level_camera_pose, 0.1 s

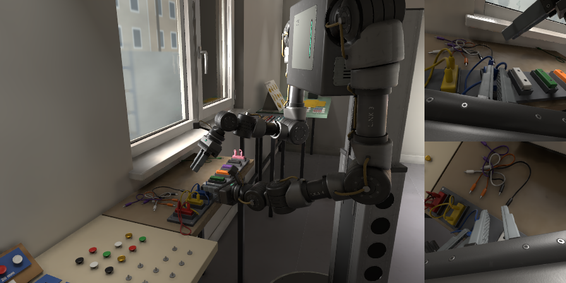R -73 390 1027, -58 79 -22, -32 4 95, 22. L -24 441 959, -77 13 62, 63 0 78, 8. Base. Camera 1235, -1 27 96, 100 2 0
R482597507442579478468504595022 L494610490423513562563500578008 B500500500

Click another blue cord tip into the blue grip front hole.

R481598507 L494614490423514562563500578000
